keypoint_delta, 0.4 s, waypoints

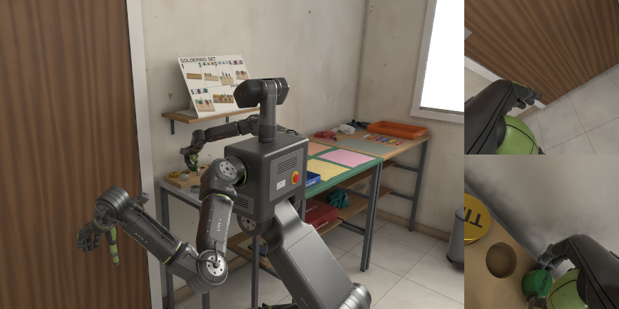R -202 668 1833, 20 96 21, -69 -1 72, 30, tips 15 23 125, 24 68 126, 6 67 124, -10 42 57, -22 41 52. L -360 587 906, 0 100 0, 75 0 -67, 96, tips 15 12 123, 21 -106 124, 4 -106 125, -13 -107 122, -28 -104 102. Base. Camera 711, 0 31 95, 100 0 0

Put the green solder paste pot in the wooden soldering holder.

R500501500505500495496501505t500496500i500504500m500504500r500500500l500500500 L500500500500500501500500501
